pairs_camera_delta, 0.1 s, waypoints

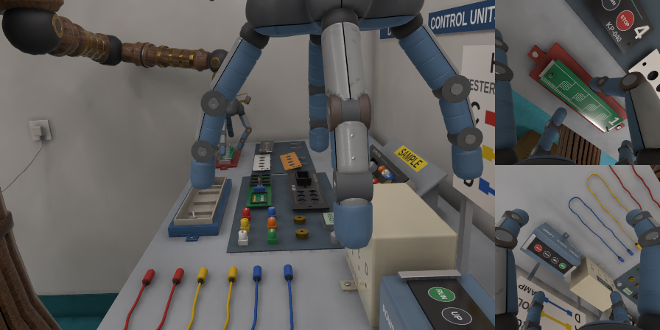R 70 0 335, 7 96 28, 8 -28 96, 195, tips 0 -110 179, 109 0 179, 0 109 179, -109 0 179. L -69 -68 1380, 7 96 28, 100 -5 -7, 63, tips 0 41 179, 139 0 164, 0 -41 179, -140 0 163. Base. Camera 351, -7 -96 -28

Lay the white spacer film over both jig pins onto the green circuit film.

R: position x=+0 y=+0 z=+0 rotation rx=+0.0 ry=+0.0 rz=-0.1 thumb thumb_x=+0 thumb_y=+0 thumb_z=+0 middle middle_x=+0 middle_y=+0 middle_z=+0 | L: position x=+4 y=-17 z=-11 grip=+16 thumb thumb_x=+0 thumb_y=+9 thumb_z=+0 index index_x=+7 index_y=+0 index_z=-7 middle middle_x=+0 middle_y=-8 middle_z=+0 ring ring_x=-6 ring_y=+0 ring_z=-6 | base forward=+0 left=+0 turn_left=+0.0
